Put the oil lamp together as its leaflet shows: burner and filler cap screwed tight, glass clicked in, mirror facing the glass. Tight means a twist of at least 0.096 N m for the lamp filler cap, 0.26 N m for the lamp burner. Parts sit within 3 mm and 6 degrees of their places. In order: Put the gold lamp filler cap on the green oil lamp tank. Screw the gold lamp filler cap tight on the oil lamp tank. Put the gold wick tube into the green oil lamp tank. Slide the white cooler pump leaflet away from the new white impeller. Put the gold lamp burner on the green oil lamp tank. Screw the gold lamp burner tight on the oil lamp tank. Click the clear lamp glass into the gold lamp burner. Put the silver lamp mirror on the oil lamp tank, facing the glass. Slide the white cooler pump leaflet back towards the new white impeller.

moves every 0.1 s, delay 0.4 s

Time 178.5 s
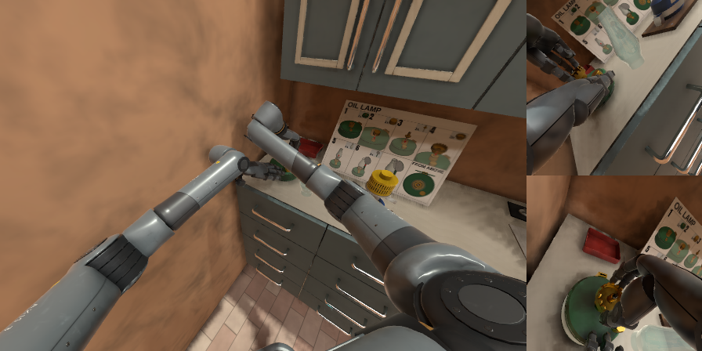C541 R525604404500600501581500559053t516512624i527582625m506582625r486543557e554581317 L501622374510599508417513445029t558397574i534355595m506347601r478356597e433583281 E483541

R501501501499450500500t500499500m500500499r500499505
R501502502500451500500i500499500m500497500r500499505
R501502502500451501500t500502500r500499504
R501501502499451501500
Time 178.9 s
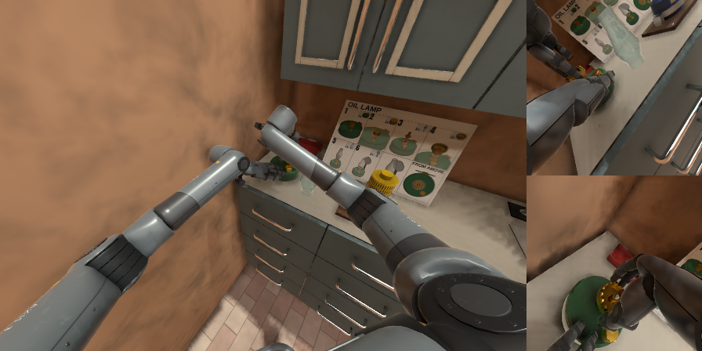C541 R524605403500600500537500593064t516507624i527587625m506588625r487542559e570584313 L501622374510599508417513445029t558397574i534355595m506347601r478356597e433583281 E483541

R502501502499451501500
R501501503499451501500r500500501
R501501503499451501500 Lm500524520
R499501503499456501500
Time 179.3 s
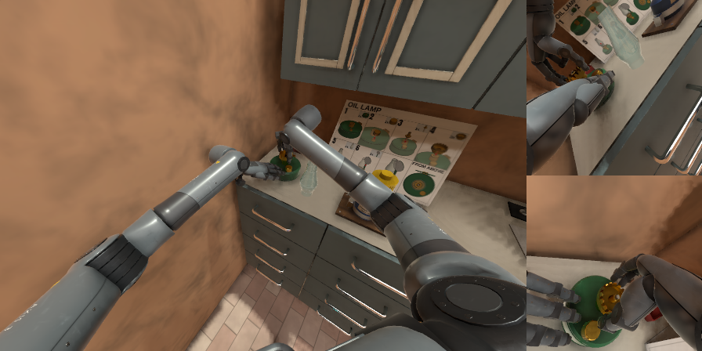C541 R524605403501600500465500594065t516506624i527587625m506588624r487541565e581583309 L501622374510599508417513445029t558397574i534355595m506347601r478356597e433583281 E483541

R499501502500473501500
R499501502500490500500
hold
hold
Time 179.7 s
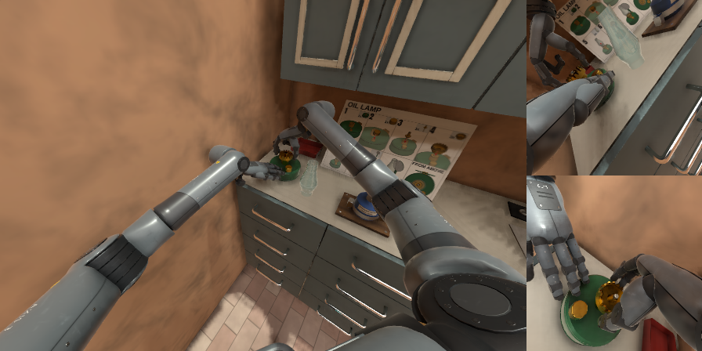C541 R525605403501600500411501546064t516507624i527587625m506587625r487540567e579575314 L501622374510599508417513445029t558397574i534355595m506347601r478356597e433583281 E483541

R500502502
hold
R501502502500501500500t500506500i499494500m500494500 Lm500525521
R501502502500502500500t500511500i499489500m500488500
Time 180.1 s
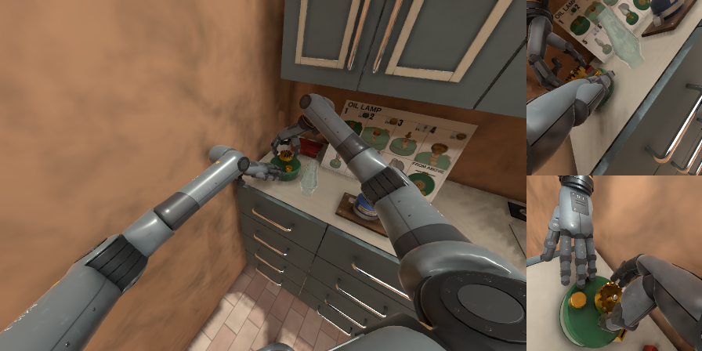C541 R525605403500600500403500523064t516507624i527587625m506587625r487540567e573571317 L501622374510599508417513446029t558397574i534355595m506347601r478356597e433583281 E483541

R501502501500503500500t500511500i499489500m500488500
R501502501499503500500t501503500i500501500m500500499
R502502502499516500500t502518498i500496499m500494498r500500498
R501502502500535500500t503533493i499488498m500487496r500500497
R500502501500547500500t504538490i499482497m500483495 Lm500526521
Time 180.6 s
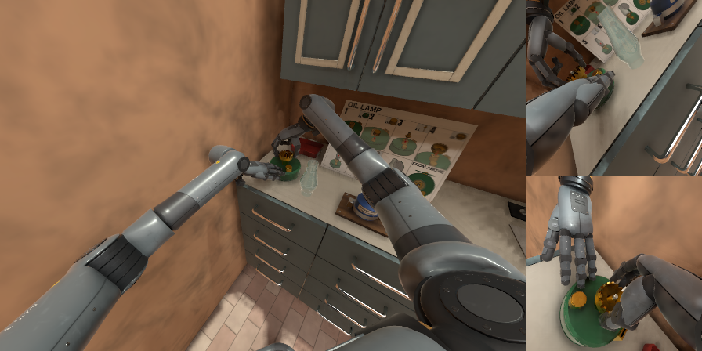C541 R525605403500600501403500524054t516511624i527582625m506582625r487540567e574572317 L501622374510599508417513446029t558397574i534355595m506347601r478356597e433583281 E483541

R499502501500551501500t504540488i498478496m500479494r500500497
R498502502501551501500i498477496m500477494r500500497
R498502503501551500500
R498501503500552500500m500478494r500500497
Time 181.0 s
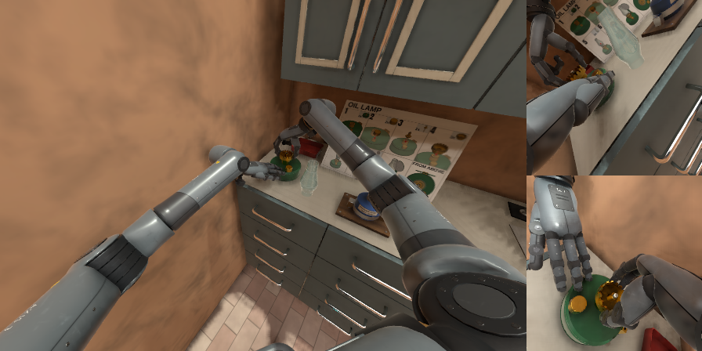C541 R526605403501600500413501549050t516514624i527581625m506581624r487541565e580576313 L501622374510599508417513446029t558397574i534355595m506347601r478356597e433583281 E483541

R498501503500552501500
R499502503500552500500t506537490i498481497m500480495r500500497
R499502503500552500500t506535491i499482497m500481495r500501497
R499501503500551500500t506533492i499483497m500482496 Lm500525520
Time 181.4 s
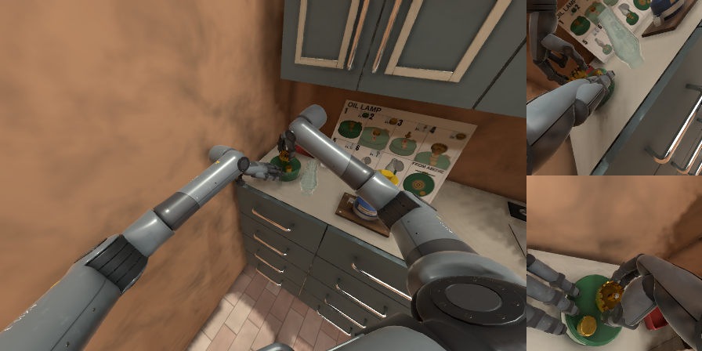C541 R525605403500600500470500595049t515515624i527580625m506580624r487541562e583582309 L501622374510599508417513446029t558397574i534355595m506347601r478356597e433583281 E483541

R499501503500552499500t506532492i499484497m500483496
R499501503500539499500t506531493m500484496r500501499
R499501502500518499500i499485497
Rt505531493r500501499
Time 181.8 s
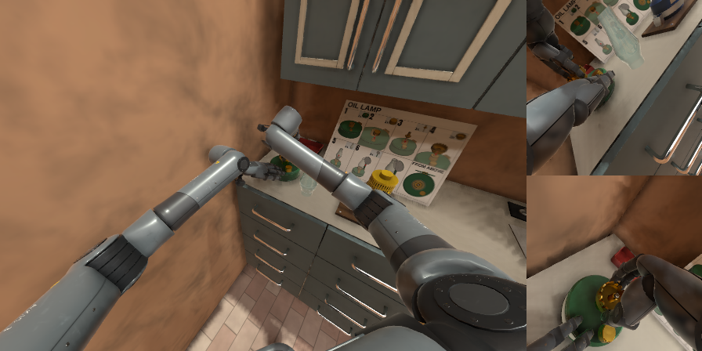C541 R525605403499600500545501589049t515514624i526579625m506580624r487541558e569584313 L501622374510599508417513446029t558397574i534355595m506347601r478356597e433583281 E483541

hold
hold
Rt504533492i499483497m500483496
hold
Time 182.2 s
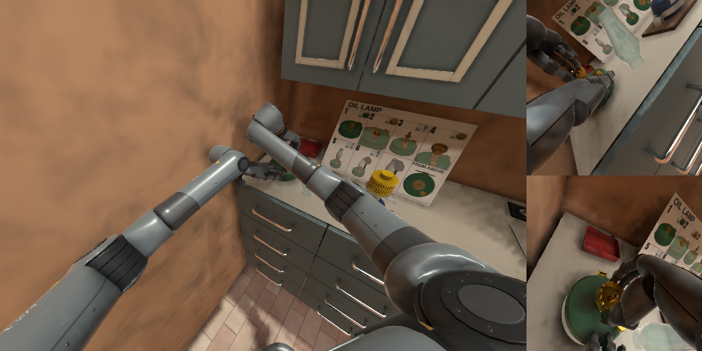C541 R525605403500600501584500554049t516514624i527580625m506580625r487542557e554581317 L501622374510599508417513446029t558397574i534355595m506347601r478356597e434583281 E483541

R499501503t504534491i499482497m500482495
hold
hold
Rt504532492i499483497m500483496
R500501502500499500500t502516498i499492499m500492498
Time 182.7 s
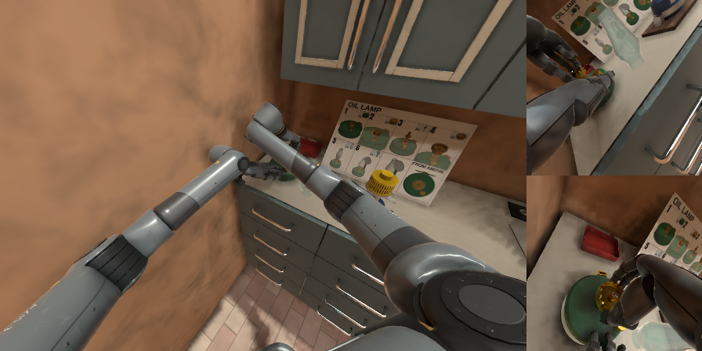C541 R525605403500600500584500554049t517514624i527580625m506580625r486543556e554581317 L501622374510599508417513446029t558397574i534355595m506347602r478356597e433583281 E483541

R500501502500497500500t501500500i500501500m500499500 Lm500524519
R500501502500492499500t500499500m500501500e511501499
R500501502500485499500t500499500i500502500m500502500
R500502502499471500500t500499500i500502500m500502500
R501502501499458500500t500498500i500503500m500503500
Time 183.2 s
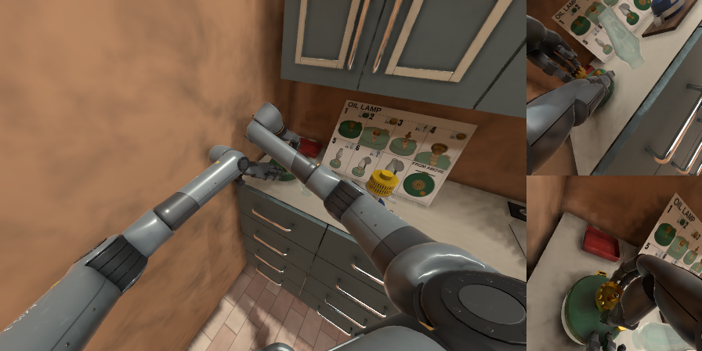C541 R525605403499600500584500555050t516513624i527580625m506580625r486543556e553580317 L501622374510599508417513445029t558397574i534355595m506347602r478356597e433583281 E483541

R501502501500451500500t500492500i501507500m500507500r500499504
R501502501500450500500t500494500i500505500m500506500r500497506e543502487 Lm500524520
R501502501499450500500t500497500i500502500m500503500r500498508
R501502501499451500500m500499500
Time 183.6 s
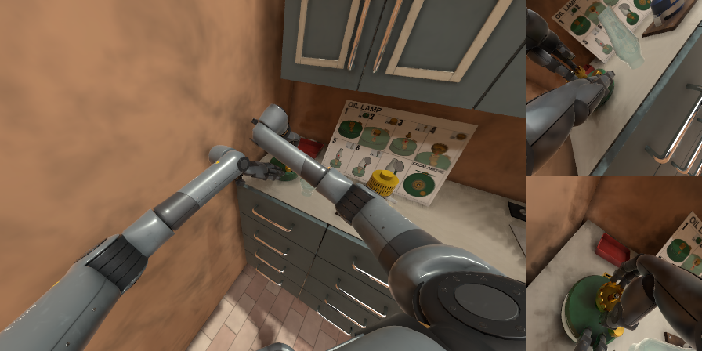C541 R525605403500600500562500578055t517511624i527583625m506583625r486543556e561582316 L501622374510599508417513446029t558397574i534355595m506347601r478356597e434583281 E483541

R501502502499451501500t500501500r500500504
R502502502499451501500r500500503
R502501503499451501500t500501500
R502501503500451501500
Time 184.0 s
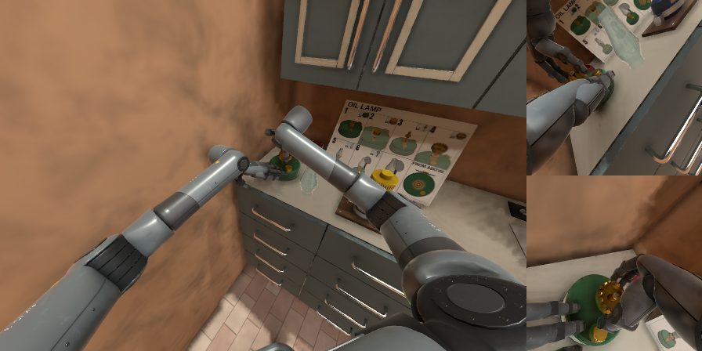C541 R525605403501600500493500600066t516505624i527588625m506589625r487540563e578583311 L500622374510599508417513445029t558397574i534355595m506347601r478356597e433583281 E483541

R501501503500451501500
R500502502499454500500
R499501502499471501500
R499501502499489501500
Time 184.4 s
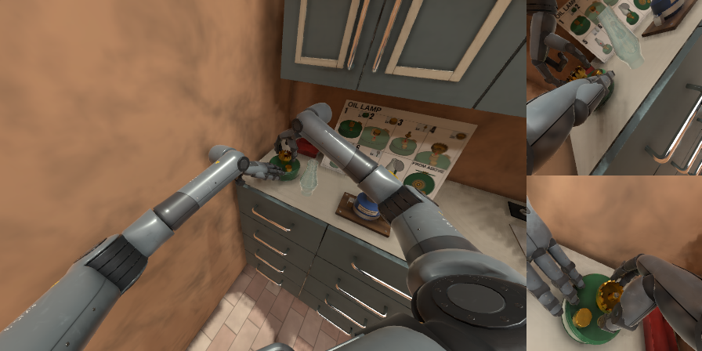C541 R525605403501600500429501570064t517506624i527587625m506587625r487540567e583579310 L500622374510599508417513445029t558397574i534355595m506347601r478356597e433583281 E483541

hold
Lm500525521
hold
hold
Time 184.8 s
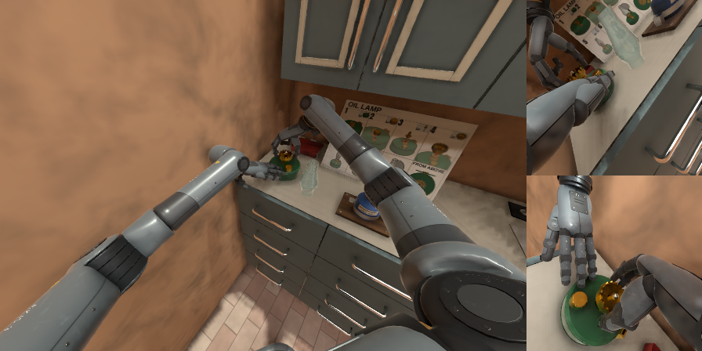C541 R525605403500600500403500524064t517506624i527587625m506587625r487540567e575571317 L501622374510599508417513446029t558397574i534355595m506347601r478356597e433583281 E483541

R501503502
hold
hold
hold
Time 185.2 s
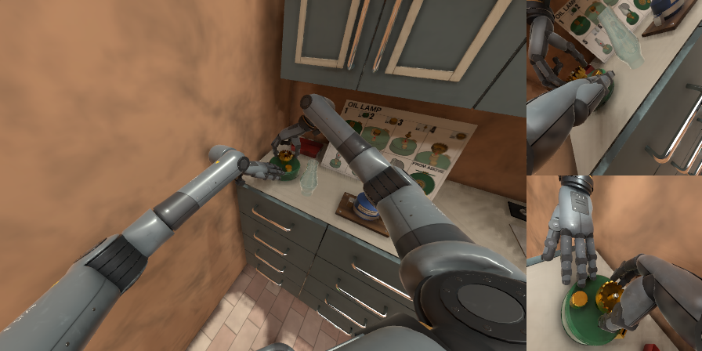C541 R525605403500600500403500524064t517506624i527587625m506587625r487540567e575571317 L501622374510599508417513445029t558397574i534355595m506347601r478356597e433583281 E483541

R500503503t500505500i500495500m500494500
R500503503500502500500t500510500i499489500m500489500
R500502502500503500500t500511500i499488500m500488500
R501502502500507500500t500499500i500501500m500500499
R501502503500523500500t501513498i500496499m500495498r500500499
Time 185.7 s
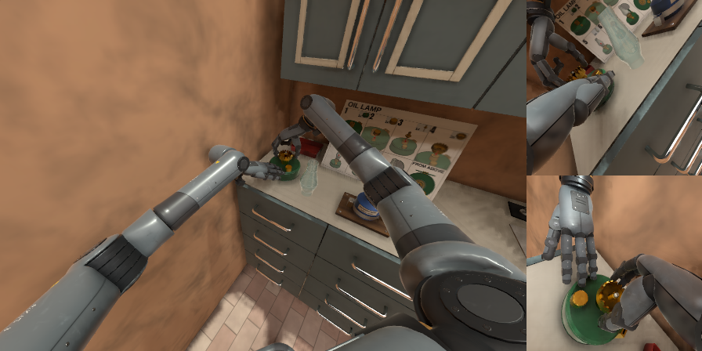C541 R525605403500600500403500524064t517507624i527587625m506587625r487540567e575571317 L501622374510599508417513445029t558397574i534355595m506347601r478356597e433583281 E483541

R501502502500541500500t503529494i499488498m500488496r500500497
R499502501500549500500t504539490i499481497m500482495
R498502501500551500500t504536490i498480497r500500497
R497502502500552501500t505539488i498476495m500478494r500500497
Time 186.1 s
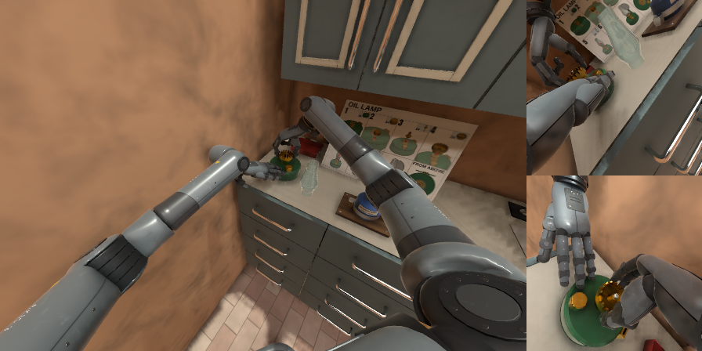C541 R525605403500600500406500533053t516511624i527582625m506581625r487540567e576572316 L501622374510599508417513446029t558397574i534355595m506347601r478356597e433583281 E483541

R497502502500552501500r500500497
R497502503501551500500i498477496r500500497
R497502503500552500500r500500497
R497502503500552500500t506538489i498479496m500481495
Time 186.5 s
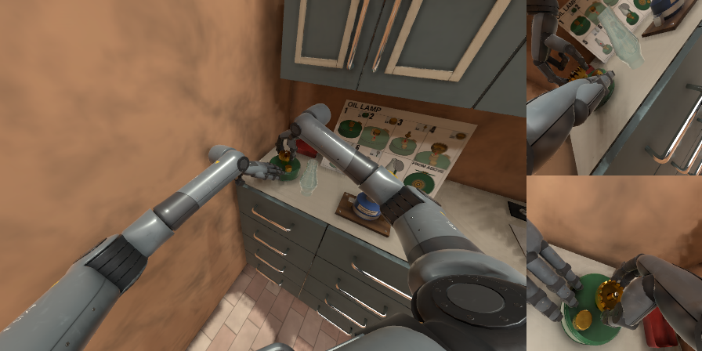C541 R525606403501600500451501587049t515515623i527581625m506580624r487540563e584579310 L500622374510599508417513445029t558397574i534355595m506347602r478356597e433583281 E483541

R498502503500552499500t507537490i498481496m500482495r500501498
R498502504500551499500t507535491i499482497m500483496r500501498 Lm500525520
R498502504500548499500t507533492i499483497m500484496
R498501503500530499500t506532493m500485497r500501499
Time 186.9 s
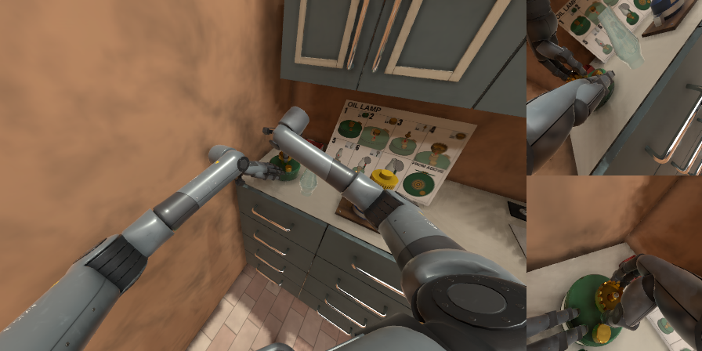C541 R525606403499600500526501597049t514514623i527580625m506579624r487540559e577583311 L500622375510599508417513445029t558397574i534355595m506347602r478356597e433583281 E483541

R498501503500511499500i499484498
Rt506531493r500501499
hold
R501502503t504523496i499488498m500489497
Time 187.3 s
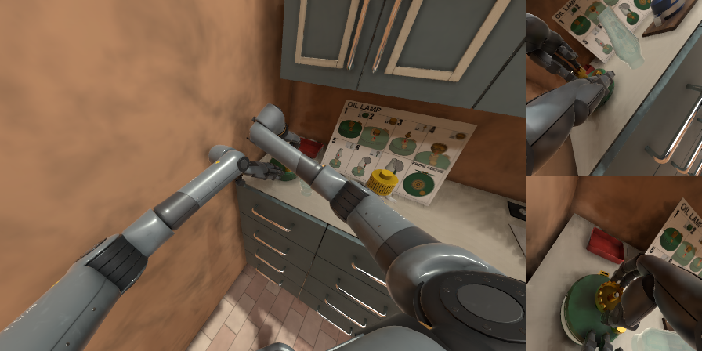C541 R525606404499600500582500557049t515513623i527580625m506579624r487541557e557581317 L500622375510599508417513445029t558397574i534355595m506347602r478356597e433583281 E483541

R500502503499499500500t501508499i500496499m500496499 Lm500524519
R500502503499497500500t499500500i500501500m500501500r500500501
R500501503499491500500t499499500m500502500
R500501503499484500500t499499500i500502500m500502500
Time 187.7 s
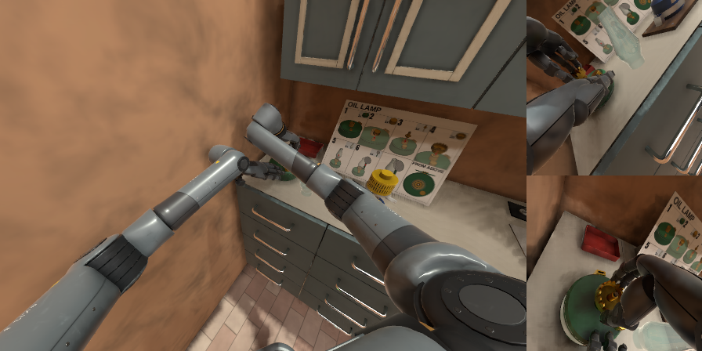C541 R525606403500600501584500554049t516513623i527580625m506579625r486542556e554580318 L500622375510599508417513445029t558397574i534355595m506347602r478356597e433583281 E483541

R500502502500469500500t500499500i500502500m500502500e533507493
R501502501500455500500t500495500i501505500m500505500r500499501
R501502500499449500500t501493500i501507500m500508500r500499505
R501502501499447500500t501495500i500504500m500505500r500498506
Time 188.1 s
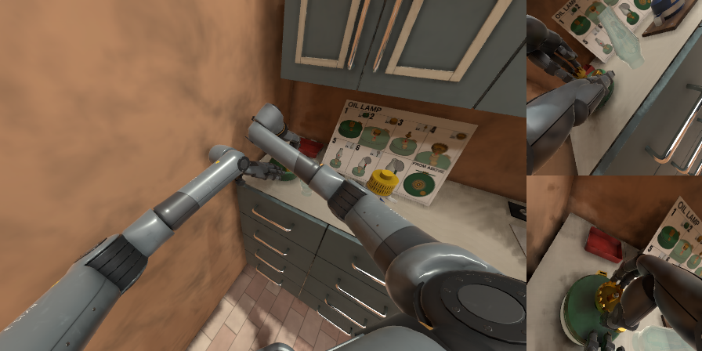C541 R525606404500600500579500561054t516511623i527581625m506580625r486542557e556580317 L501622374510599508417513445029t558397574i534355595m506347601r478356597e433583281 E483541

R500502501499447500500t501499500i500501500m500502500r500499506e537495488
R501502502500447500500i500499500m500499500r500499505 Lm500524520
R502501502500447501500t500502500
R501501502499448501500
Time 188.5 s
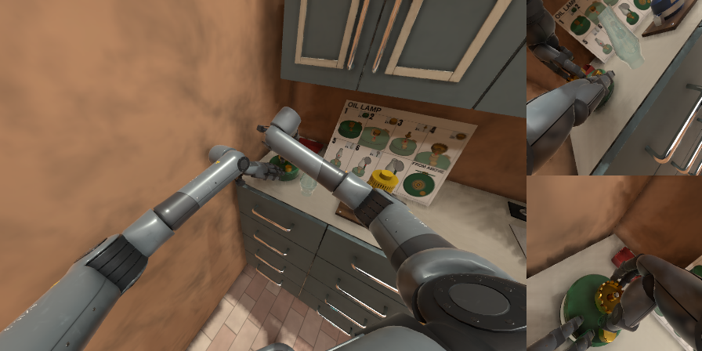C541 R525606403500600500527500596065t516505624i527587625m506587625r487541560e571584313 L500622375510599508417513445029t558397574i534355595m506347601r478356597e433583281 E483541

R501501503499448500500
R501501503499448501500
R501501503499449501500
R500501503499452501500
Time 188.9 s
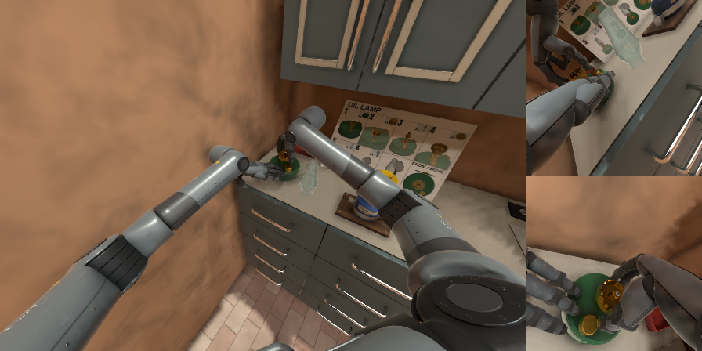C541 R525606403501600500451500587065t517506623i527587625m506587625r487540566e584581309 L500622374510599508417513445029t558397574i534355595m506347601r478356597e433583281 E483541

R499501502500468501500
R499501501500487500500
hold
R501501502499500500500
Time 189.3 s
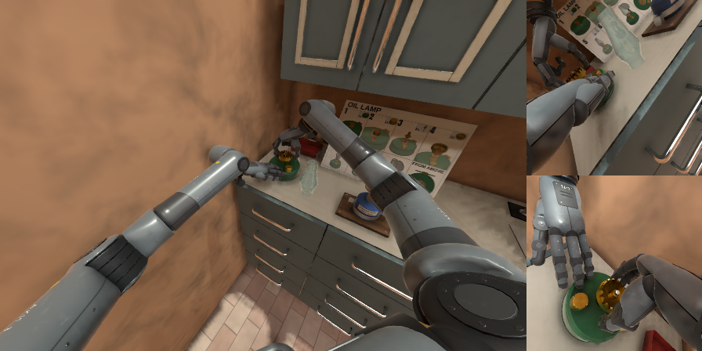C541 R526606403501600500404501530064t516506623i527587625m506587625r487540566e579573315 L500622374510599508417513445029t558397574i534355595m506347601r478356597e433583281 E483541

hold
hold
R499502502500501500500t500502500i500499500m500498500
R500502502500502500500t500507500i499493500m500493500
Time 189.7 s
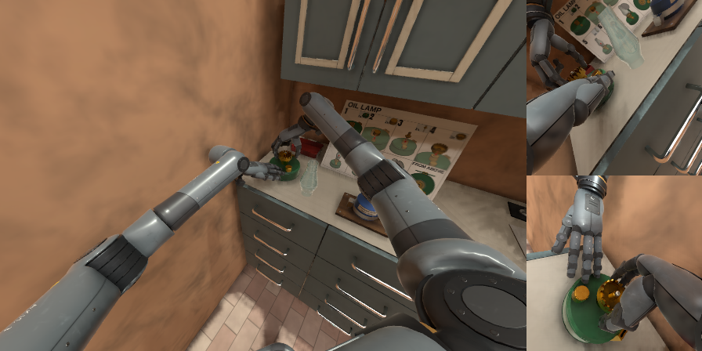C541 R526606403500600501400500510064t516506623i527587625m506587625r487540566e571567319 L500622374510599508417513445029t558397574i534355595m506347601r478356597e433583281 E483541

R500502502500503500500t500512500i499488500m500488500
R499502503500507500500t500511500i499488500m500492500
R501502503500524500500t501506500i500498500m500498499
R501502502500541500500t502522497i500493499m500493497r500500498
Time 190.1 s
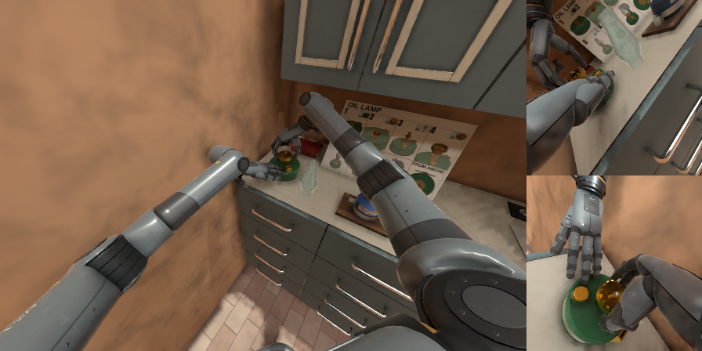C541 R525606403500600500401500511062t516507623i527587625m506586625r487540566e571567319 L501622374510599508417513446029t558397574i534355595m506347601r478356597e433583281 E483541

R501502502500551501500t503537491i499486497m500486495r500500497
R499502502500554501500t503537490i499482497m500483495
R498502502500555501500t503539488i498477496m500478494r500500497
R498502503501554501500r500500497
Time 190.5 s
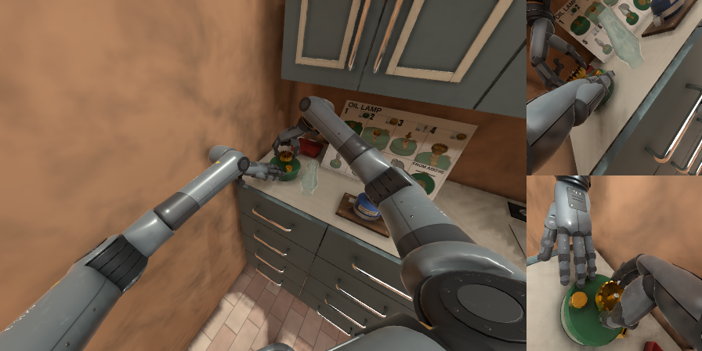C541 R525606403501600500406501535052t517513624i527581625m506581625r487540566e576571317 L501622374510599508417513446029t558397574i534355595m506347601r478356597e434583281 E483541

R499502504501555501500
R499502504500555500500r500500497
R499502504500555500500t506539488i498480496m500480495
R500502504500555500500t506537489i499481496m500481495r500501497
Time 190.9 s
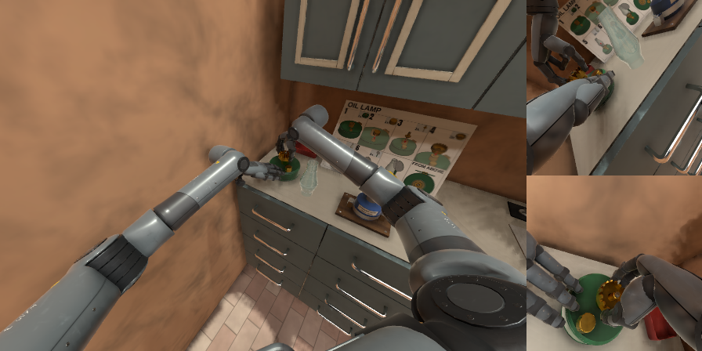C541 R525606403500600499459501591049t516515624i527581625m506581624r487540562e585578310 L500622374510599508417513445029t558397574i534355595m506347601r478356597e433583281 E483541

R500501504500555499500t506536490i499483497m500483495
R500501503500552499500t506534491m500484496
R500501502500535499500t505534492i499485498r500501499
Rt505533492
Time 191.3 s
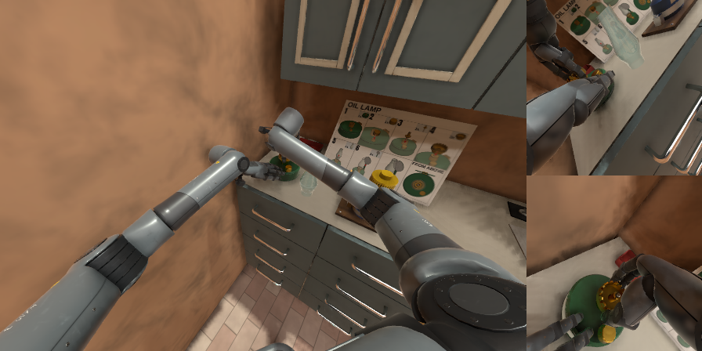C541 R525606403499600500538500592049t515514624i527580625m506580624r487540559e575582313 L500622374510599508417513445029t558397574i534355595m506347601r478356597e433583281 E483541

R500501502499503499500m500485496r500501499
Rr500501499 Lm500525521
hold
Rt504526495i499487498m500487497
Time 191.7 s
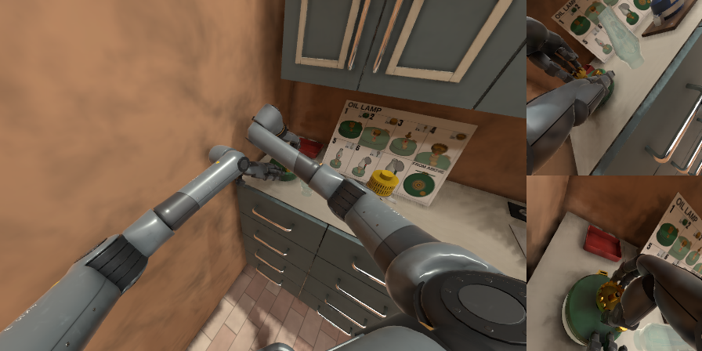C541 R525606403499600501584500554049t515514623i527580625m506580625r487541557e556580317 L501622374510599508417513446029t558397574i534355595m506347601r478356597e434583281 E483541

R500501503500499500500t502510499i500495499m500495499
R500501503500497500500t500499500i500501500m500501500
R500501502500492500500t500499500
R500502502500485500500t500499500i500502500m500502500e518503498 Lm500525520
R500503502499471500500t500499500i500502500m500502500
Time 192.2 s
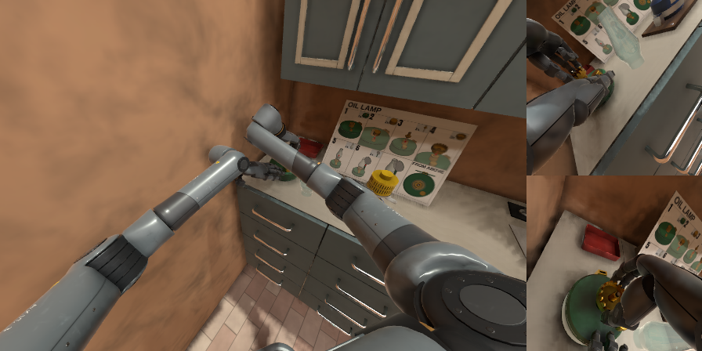C541 R525606403500600500585500553049t515514623i527580625m506580625r486543556e554579318 L501622374510599508417513445029t558397574i534355595m506347601r478356597e433583281 E483541

R500502502499456500500t500495500i500505500m500505500r500499502
R501502501499449500500t501492500i501507500m500507500r500499505
R502502501499448500500t501494500i500504500m500505500r500497506e545500486
R501502501500447500500t501498500i500501500m500501500r500498506
